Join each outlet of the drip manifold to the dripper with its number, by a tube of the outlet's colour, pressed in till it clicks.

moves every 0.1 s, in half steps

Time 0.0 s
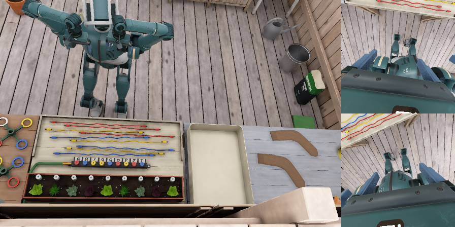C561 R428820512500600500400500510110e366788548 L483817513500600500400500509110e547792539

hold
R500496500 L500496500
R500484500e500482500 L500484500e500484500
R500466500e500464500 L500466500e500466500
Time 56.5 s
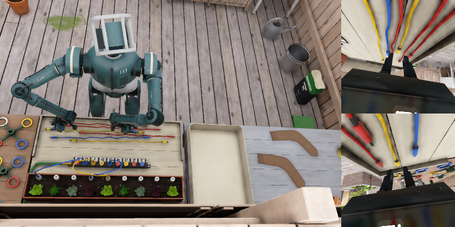C561 R382929439436577499502500400027e355849458 L517930444564577501497501600027e539842426

hold
hold
L500500500
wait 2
R494512500500498500500 L509512501
R485524501 L518522504
R480532503500498500500 L525530504502500499500e521526506
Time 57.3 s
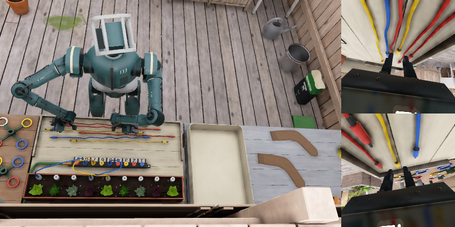C561 R381932439436577498503500400027e355850458 L519933445564577501497501600027e540843427

R480530503500498500500 L524530503e528536509
R481526500 L522526501e524530509
R483522499 L519520500
R485516499 L513516500
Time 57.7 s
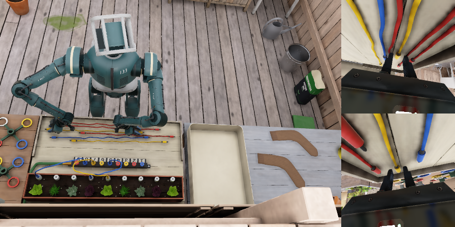C561 R377938439436576497504500400027e354851460 L524938445564577502497500600027e545848428

R491510499 L508510499
hold
L506508500
R502500499500500500473 L506508500498500501473
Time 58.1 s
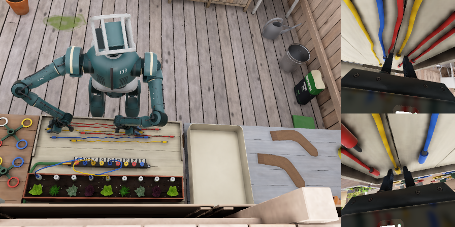C561 R375939439436577497504500400027e354851460 L524939445564577502497499600027e545849428

hold
hold
hold
hold
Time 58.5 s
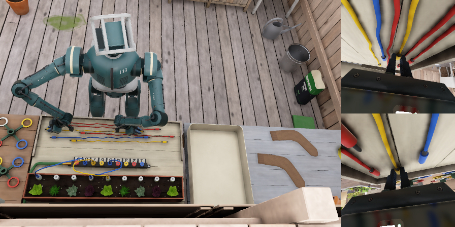C561 R375939440436577497504500400012e354852460 L524939446564577503497499600012e546849428

hold
hold
hold
hold
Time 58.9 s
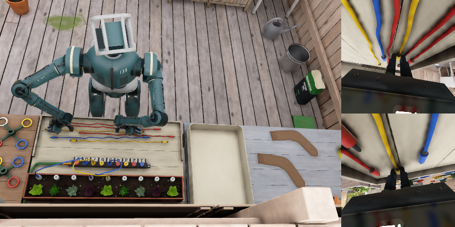C561 R375939440436577497504500400012e354852460 L524939446564577503497498600012e546849428

R502482499501502496500 L502490493495498504500
R504462499501504489500 L499470492495496510500
R505436496499510484500 L494442496497492516500
R505418496497514480500 L489420497499486522500
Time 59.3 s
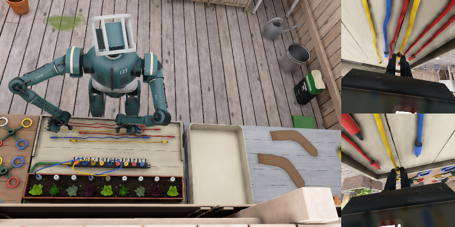C561 R376931439441581499500500400012e350847465 L524932445559581503494501600012e551843428

R509408489498520475500 L482414491496480525500
R512406479495524472500 L480418484492476528500
R512410473493526473500 L478426480492474528500
R511416471493526473500 L476434479492474528500
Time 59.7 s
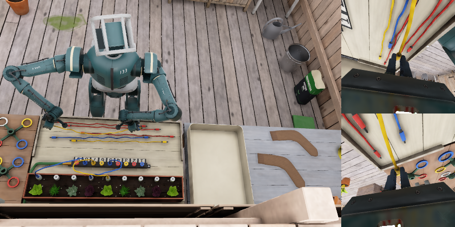C561 R378912435458591505484497401012e344838476 L520915442541591507477503597012e565831432

R513420468493526473500 L475440477490474527500e546458525
R514420466491528473500 L476442472490472527500
R515424463491528473500 L473444471490472527500
R516430459491528473500 L473448469489472525500
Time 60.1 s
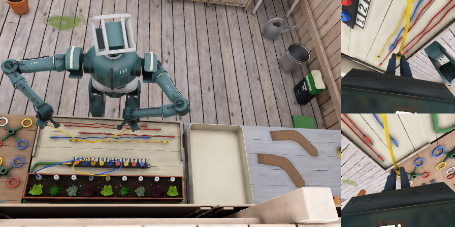C561 R381897429476597505466497406012e343833480 L515904437524597507460503591012e574824438

R516436454490528476500 L471452463487472523500
R517442450488528477500 L468458460487472523500
R520450445486528477500 L464462455486472522500
R521458438487530479500e506486479 L461466452486470522500e503496503
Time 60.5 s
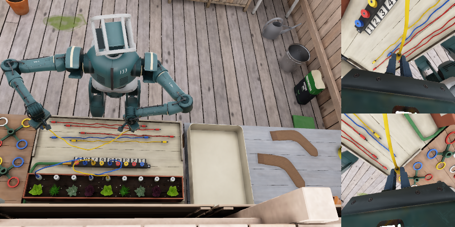C561 R385882418496600500445498417012e343832479 L508893428504600499439503579012e578821441

R523468431485530480500 L459474446485470520500e495492497
R527474423484530482500 L457480441483470518500
R530484418484530482500 L451484436480470517500
R532488411481528481500 L444488434480472517500
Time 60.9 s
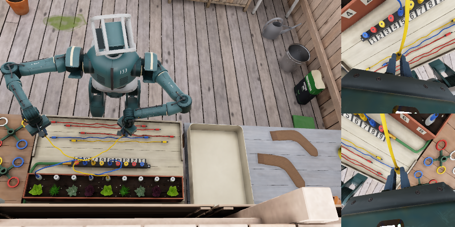C561 R391876402509599488427498431012e346830471 L499888415492599487422502563012e575820439

R533494404478526480500 L439492430477474518500
R537496397474522479500 L434496427475478519500
R542500391472518480500e523504454 L428500429471484520500
R542502387470512480500e525504454 L424504431468488519500
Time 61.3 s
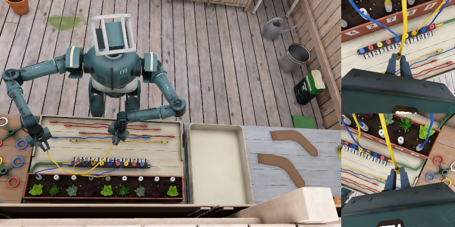C561 R399876380520593470417500445012e350831462 L485887400483593468413501549012e567822434

R544510391468508479500 L425516434466492520500
R540522398466506480500 L429530439466494518500
R532542418466504482500 L444558451466496518500
R522556440469502483500e506524494 L459580465467498515500e472574491
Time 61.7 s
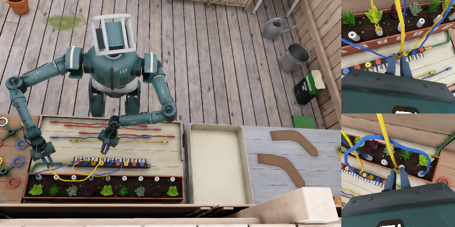C561 R407879361530582451414500449012e355835454 L472891388475582448410500544012e557831429

R512564466474502485500e499534504 L477592482473500513500e483580499
R506562485479500488500 L489592493480500509500e494580506
R502556499485500492500 L497580499485500507500e499572511
R500542500488500496500 L501562502489500506500e499554511
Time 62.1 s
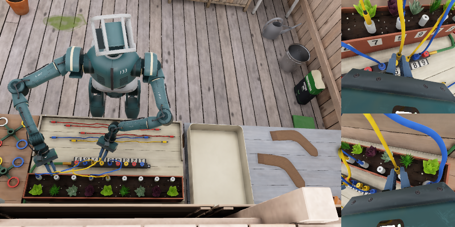C561 R409893355537568437414500450012e355842455 L467912385468568434410500544012e554847430

R501528502492500496500 L503542501493500504500
R498520501 L503528501494500502500
R498512501497500499500 L502516499
L500510500
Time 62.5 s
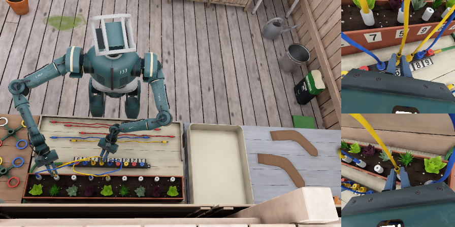C561 R409898355538565434414500450012e355844456 L467919385467564431410500543012e554853432

hold
hold
hold
hold
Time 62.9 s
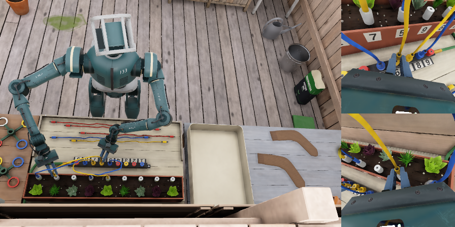C561 R409898355538565434414500450012e355844456 L467919385467564431410500543012e554854432

hold
R500502500
hold
hold
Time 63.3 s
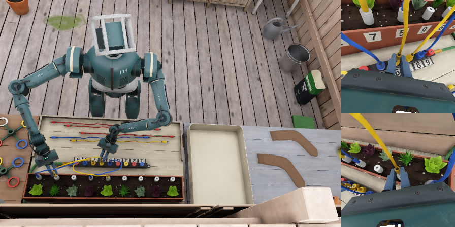C561 R409898355538565434414500450012e355844456 L467919385467564431410500544012e554854432

R500506500497500499500 L503504501496500501500
R498510501495500497500 L503508503494500502500
R498512501494500496500 L501510504494500502500
R497510499 L501508502
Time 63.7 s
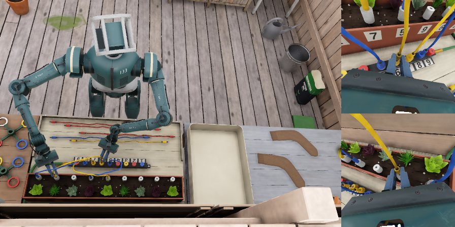C561 R409900355540562432414500450012e355845457 L467920386466562429410501544012e555856433

R497510499497500499500 L501506502
R500508500 L501506502
R500510500 L500510500
R500514500 L500514500
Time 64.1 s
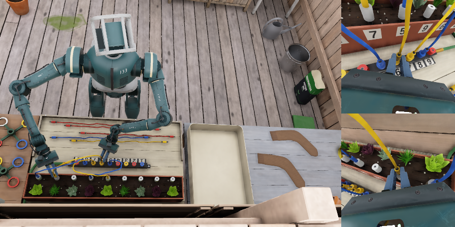C561 R409902355540561432414500450012e355846457 L468922386466562429410501544012e555857433

R500520500 L500518500
R500524500 L500522500
R500534500 L500532500
R500540500 L501538497
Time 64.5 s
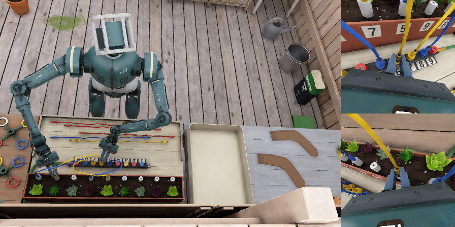C561 R409904355540560431414500450012e355848457 L467924386466561428410501544012e554860434

R500546500 L502542499e491514503
R500544500 L502538499
R500530500 L503528501507500496500
R500520500 L503516501
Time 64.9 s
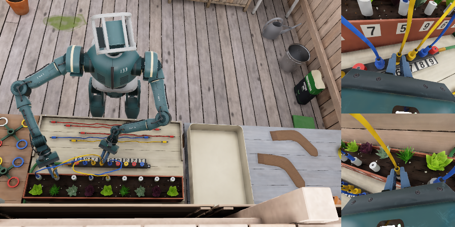C561 R409905355541558429413499450012e356848456 L467926386465558426410501544012e554861434

R500508500 L503506501
R500500500 L503498501
R498498501 L503496501
hold
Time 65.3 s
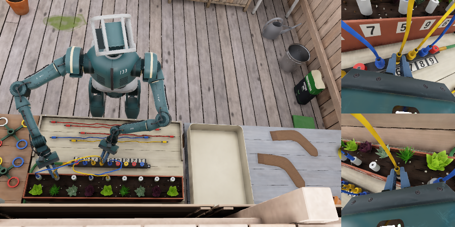C561 R409905355540561432414500450012e355848456 L467925386466561429410501544012e554860434

hold
R499498503
R499498503500500500515 L503496501500500500515
hold
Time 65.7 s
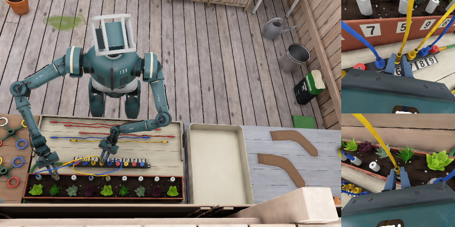C561 R409905355540561432414500450017e355848456 L467925386466561429410501544020e554860434

hold
hold
R500498500 L503498501
R494486513 L506488513
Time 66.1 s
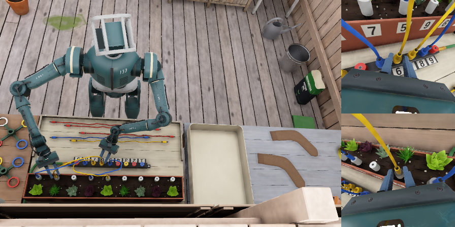C561 R409905355540561432414500450027e355848457 L468925386466561429410501544027e554859434

R487468525 L513478525
R482444534 L518466540e526482502
R485422537 L525460549499500498500e532474502
R489406537501500502500 L526458552
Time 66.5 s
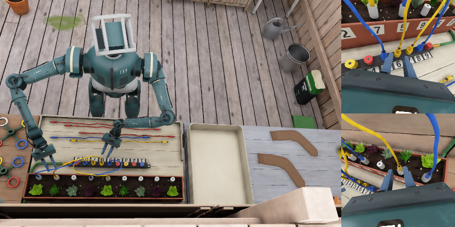C561 R405891362540561432414500450027e350843464 L472917395466561429410501544027e560856434

R496404544503498503500 L527460550503502497500
R499426566504494507500 L530460547506504492500
R499456593509492514500 L536462545508508487500
R500486608511490520500 L541470541513510481500e530446502
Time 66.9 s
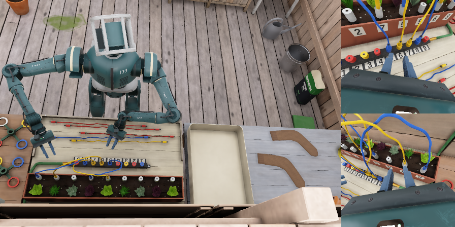C561 R404877378538567436416496446027e345836475 L479908405467567433412505548027e567849436

R506508608514486523500 L549478539516512478500e531438504
R517526594515484527500 L560490535516516473500e535438511
R524534578516482530500 L570498532518518471500e540440518
R529536566519482532500 L573504530520516470500e536444520
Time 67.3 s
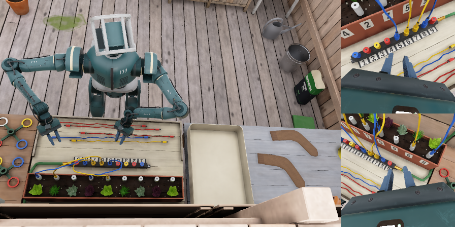C561 R408882397529580448424486436027e342834483 L492906412475580445421515559027e575837438

R530536558519482532500 L573508530521516470500
R532538552519482532500 L573510528521516470500
R533538548519482532500e514504447 L575510528520518470500
R534536544519482532500e520504439 L575510528520518470500
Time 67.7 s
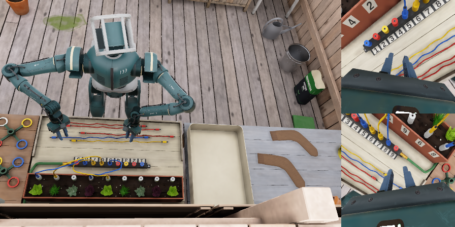C561 R414890408515591462438479425027e345835475 L508908419488591461433522571027e582827443

R533534542517482532500e526504432 L575512528520516470500
R533538542519482532500 L575512528520516470500e525488523
R534538539519482532500 L577514527520518470500e525502525
R536536539518482530500 L577514527521518470500e527510525
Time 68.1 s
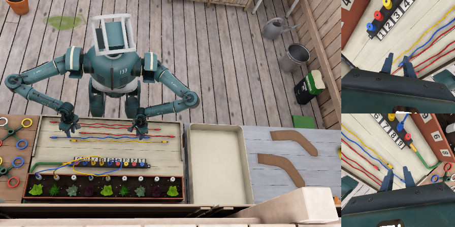C561 R422897417498597475454477414027e352837459 L524911425504597475448523582027e587824449

R534538537516482530500 L577514527519516468500e524514521
R533538535517484532500 L575516528519516468500e524524521
R533538535519484532500 L575516528520518470500e520520521
R534538537519482532500 L576516525520518470500e517520520
